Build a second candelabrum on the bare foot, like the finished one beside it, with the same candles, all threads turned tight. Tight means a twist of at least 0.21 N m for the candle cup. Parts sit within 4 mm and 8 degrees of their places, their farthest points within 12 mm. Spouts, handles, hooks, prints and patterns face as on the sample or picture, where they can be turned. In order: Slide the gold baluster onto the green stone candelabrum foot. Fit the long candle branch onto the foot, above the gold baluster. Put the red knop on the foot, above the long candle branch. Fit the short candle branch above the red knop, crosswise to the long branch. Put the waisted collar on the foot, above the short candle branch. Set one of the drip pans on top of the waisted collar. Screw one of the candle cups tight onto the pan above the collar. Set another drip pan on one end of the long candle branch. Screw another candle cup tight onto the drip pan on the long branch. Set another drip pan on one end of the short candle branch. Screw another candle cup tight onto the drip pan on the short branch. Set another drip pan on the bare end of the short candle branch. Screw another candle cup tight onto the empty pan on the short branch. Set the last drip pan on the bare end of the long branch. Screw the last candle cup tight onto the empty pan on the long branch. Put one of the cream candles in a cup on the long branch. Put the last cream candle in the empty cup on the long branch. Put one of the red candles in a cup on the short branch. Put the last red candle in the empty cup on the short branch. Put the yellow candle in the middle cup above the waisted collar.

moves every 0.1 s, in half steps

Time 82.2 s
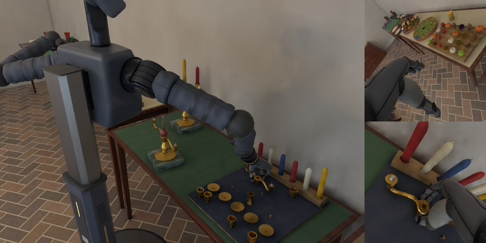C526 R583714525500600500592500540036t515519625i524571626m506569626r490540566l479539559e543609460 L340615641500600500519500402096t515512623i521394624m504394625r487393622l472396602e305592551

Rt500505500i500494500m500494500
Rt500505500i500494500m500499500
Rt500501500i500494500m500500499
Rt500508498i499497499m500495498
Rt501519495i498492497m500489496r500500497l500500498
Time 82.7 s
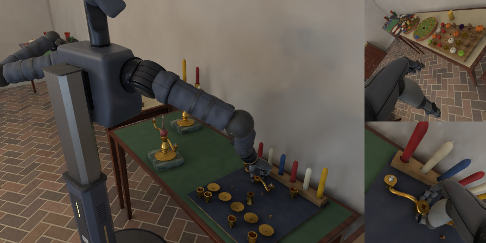C526 R583714525500600500592500540028t515522625i524565626m506565625r490540566l479539559e543609460 L340615641500600500519500402096t515512623i521394624m504394625r487393622l472396602e305592551

Rt502523493i498491496m500489496
Rt502522494i499490497r500500497l501500497
Rt502523494i499489497m499489496r500500497l501501497
R500490500r500500497
R497478503r500500497l500500498
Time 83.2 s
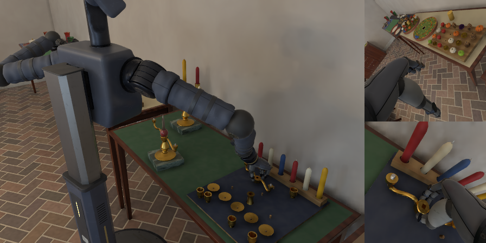C526 R582713525500600500592500540026t516523624i524565626m506564625r490540561l479540555e543609460 L340615641500600500519500402096t515512623i521394624m504394625r487393622l472396602e305592551

R492462512500494500500t501525493i498488496m500488495r500500497l500500498
R480450522498488501500t501526492i498487496m500487495l500500498
R463436537497480503500t502529491i498485495m500486494r500501497l500501498
R448428550494474502500t502529490m500485494l500501498e512462498
R436424560493468504500
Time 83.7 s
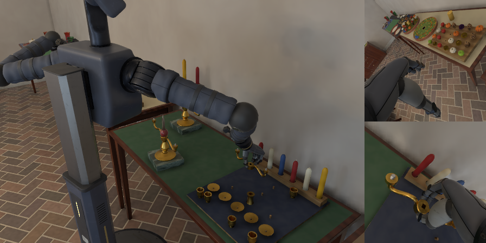C526 R573697534499600497584503555026t516524624i525565625m507564626r490541557l479541552e545601457 L340615641500600500519500402096t515512623i521394624m504394625r487393622l472396602e305592551

R430424562494464505500r499501499l500501499
R425424564495462504500
R423424560495462504500
R419426559495460504500r500501499
R416428556497460503500e512482524
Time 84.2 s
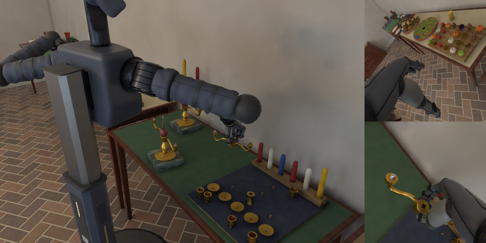C526 R552677550498600491559508580026t516524624i525565625m507564626r490542556l478541551e548595460 L340615641500600500519500402096t515512623i521394624m504394625r487393622l472396602e305592551

R411430552498460501500e512484527
R410430548498460504500e512484529
R409430544498460504500
R406430541500460503500
R405430539501460504500
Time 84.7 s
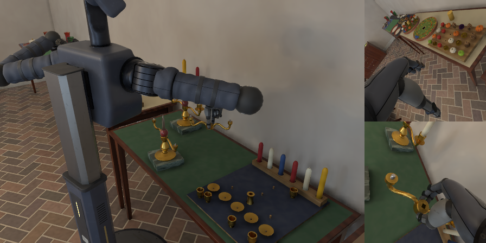C526 R527659561500599490525510596026t516524624i525565625m507564626r490542556l478541551e551592468 L340615641500600500519500402096t515512623i521394624m504394625r487393622l472396602e305592551

R405428536501460504500
R401432532500460503500e514478556
R397438530503460503500
R393452528504460505500
R389466527505462503500t503529491m498484493r500501499
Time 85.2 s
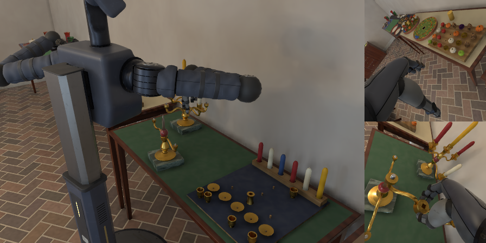C526 R499643570501600492487508599026t516524624i525565625m507564626r490542556l478541551e553588485 L340615641500600500519500402096t515512623i521394624m504394625r487393622l472396602e305592551

R386484523507462502500
R390496522510464502500e491516582
R411508518510472502500e487518569
R429514513508478503500
R456516506505486503500
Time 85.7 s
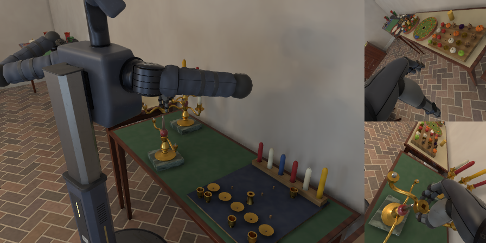C526 R474645574501600499461501592025t517524624i525565625m505563626r490543556l478541551e550593504 L340615642500600500519500402096t515512623i521394624m504394625r487393622l472396602e305592551

R479514503
R494508500501498502500
R500502500
hold
hold
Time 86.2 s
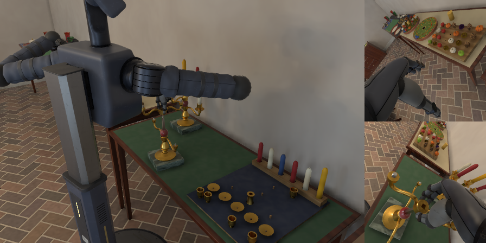C526 R473646575500600500459500591025t517524624i525565625m505563625r490543556l478541551e549595506 L340615641500600500519500402096t515512623i521394624m504394625r487393622l472396602e305592551

R500504500502494499500
R500510503500490497500
R500512503500490497500
R500510503502492499500t501529490i497485495m501486493
R500508500
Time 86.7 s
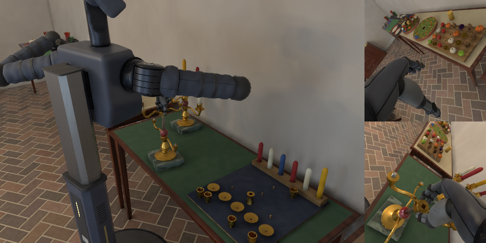C526 R473649575501600501453500588025t517524624i524565625m506563625r490543556l478541551e549596506 L340615642500600500519500402096t515512623i521394624m504394625r487393622l472396602e305592551

R499506498
R499508498
R500512500
R500516500
R500522500
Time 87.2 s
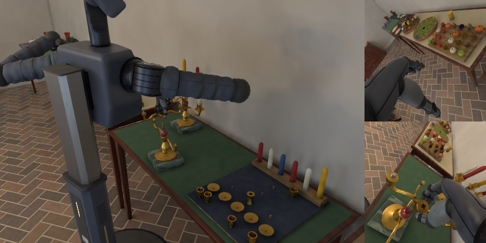C526 R473653575501600501453500588026t517524624i524565625m507563625r490543556l478541551e549598506 L340615641500600500519500402096t515512623i521394624m504394625r487393622l472396602e305592551

R500532500
R502540499
R500548497
R500550497
R499542498
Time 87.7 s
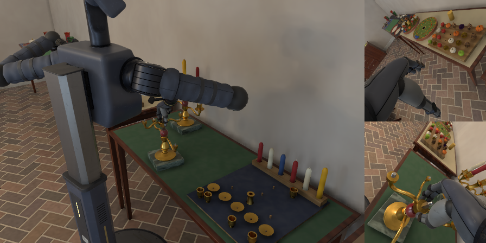C526 R473665575501600501453500588025t517524624i524565626m507563625r490543556l478541551e547605504 L340615642500600500519500402096t515512623i521394624m504394625r487393622l472396602e305592551

R502530499e494512500
R502520499t500529491e498502501
R500512500e498504501
R499504498
hold
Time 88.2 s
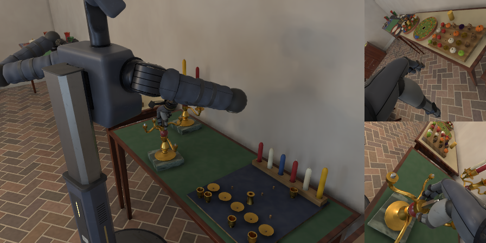C526 R473669575501600501453500588026t516524625i524565625m507563625r490543556l478541551e546607504 L340615641500600500519500402096t515512623i521394624m504394625r487393622l472396602e305592551

R502500499
hold
R502502499t500522494i498489497m499489496
R500500503t500508499i499496499m500496499
R497498505t500499500i500501500m500501500
Rt500498500i500502500m500502500
Rt500498500i500504500m500504500
Rt500497500i500505500m500505500
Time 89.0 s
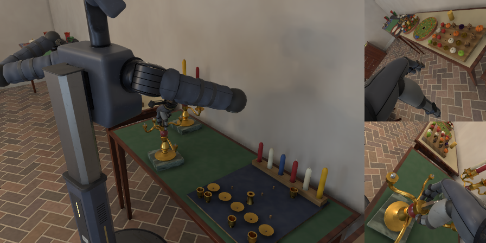C526 R473669576501600501453500588033t516519625i524568626m506566626r490543556l478541551e546607505 L340615641500600500519500402096t515512623i521394624m504394625r487393622l472396602e305592551

Rt500497499i500506500m500507500r500498504l500499502
R500500500t499499499l500498505
Rt499501500r500498507l500499504
Rt499499500i499504500m500505500r500499505
R500490500t500496500i499507500m500508500r500500504l501499503
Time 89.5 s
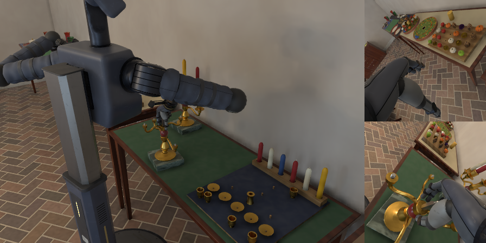C526 R472669576501600501453500588042t515518624i524574626m507574626r490540563l478540556e546607505 L340615641500600500519500402096t515512623i521394624m504394625r487393622l472396602e305592551

R500476500r500500502
R500456500r500500502l501499503
R502436499500498500500r500500502
R506410498501496502500
R510392497502492506500l500500501e521422490
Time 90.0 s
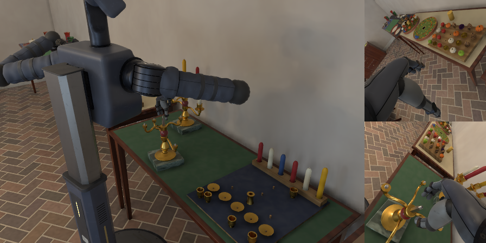C526 R473651576500600502451498587051t515514624i523579626m507580626r490540566l479539559e549599505 L340615641500600500519500402096t515512623i521394624m504394625r487393622l472396602e305592551

R521390490503486510500
R530400485505478515500
R540426479506474519500
R549454474505472522500
R556480470506472519500
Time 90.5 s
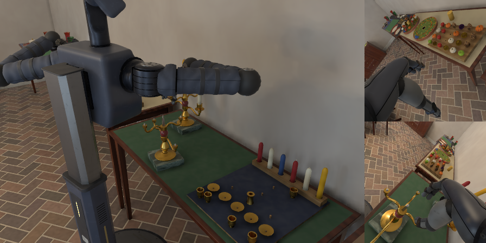C526 R483631571485599505435486574051t515514624i523580626m507580626r490541566l479539559e553584490 L340615641500600500519500402096t515512623i521394624m504394625r487393622l472396602e305592551

R563498462506472519500
R572512449506472516500
R583524434508472512500
R588534425508474509500
R590540421507476505500
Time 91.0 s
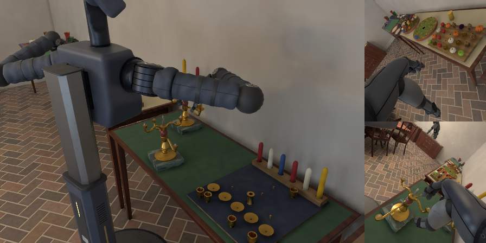C526 R504636555472596506421473555051t515514624i523580626m507580626r490541566l479539559e551590466 L340615641500600500519500402096t515512623i521394624m504394625r487393622l472396602e305592551

R589546422506476500500e483498446
R586552425505476496500e486494459
R585558427500474494500e492498478
R584564429499472493500
R581570431498472491500
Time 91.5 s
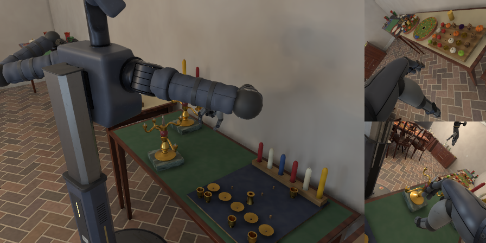C526 R527651535473596503410474535051t515514624i523580626m507580626r490541566l479539559e547590456 L340615641500600500519500402096t515512623i521394624m504394625r487393622l472396602e305592551

R577574430495472488500
R571576429497474487500
R568576429498476486500
R566578426500476484500
R563578426500476484500
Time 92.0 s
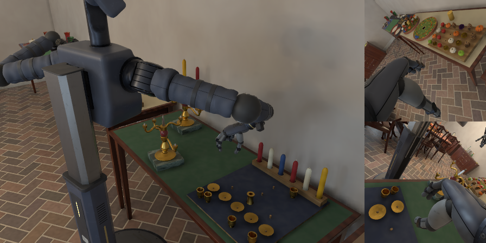C526 R547672516485599498402485514051t515514624i523580626m507580626r490541566l479539559e547593456 L340615641500600500519500402096t515512623i521394624m504394625r487393622l472396602e305592551

R561580424500478484500e498508501
R560580423501480486500
R558578427504482486500
R554576431504484486500
R544566441504486489500
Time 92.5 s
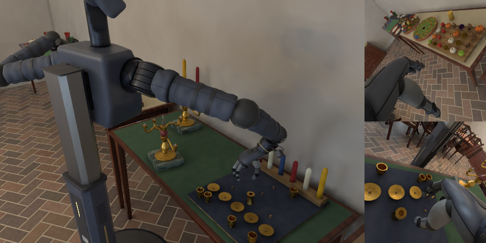C526 R563693496497600499400497497051t515514624i523580626m507580626r490541566l479539559e546598457 L340615641500600500519500402096t515512623i521394624m504394625r487393622l472396602e305592551

R532554454502488493500
R519538473500492494500
R510526487
R503512495500500497500
hold
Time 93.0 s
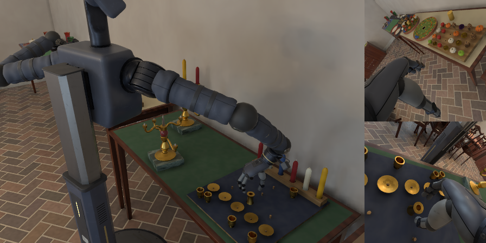C526 R567701491500600500400500493051t515514624i523580626m507580626r490541566l479539559e546603460 L340615641500600500519500402096t515512623i521394624m504394625r487393622l472396602e305592551

hold
hold
R501508502t500504500i500496500m500495500
R501516502t500505500i500495500
R498522501t500505500i500495500m500495500
R500526500t500504500i500494500m500494500
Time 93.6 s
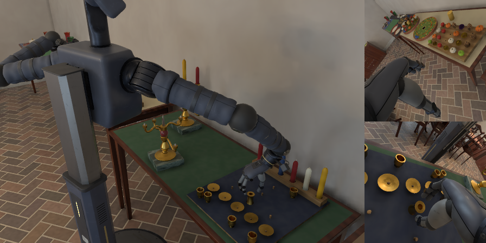C526 R567703491500600500400500493042t515518624i523575626m506575626r490541566l479539559e546604461 L340615641500600500519500402096t515512623i521394624m504394625r487393622l472396602e305592551

R500528500t500504500i500494500m500495500
R500526500i500494500m500494500
R500520500t500504500i500494500m500494500
R500518500t500504500i500494500m500494500
R500512500t500504500i500494500m500494500
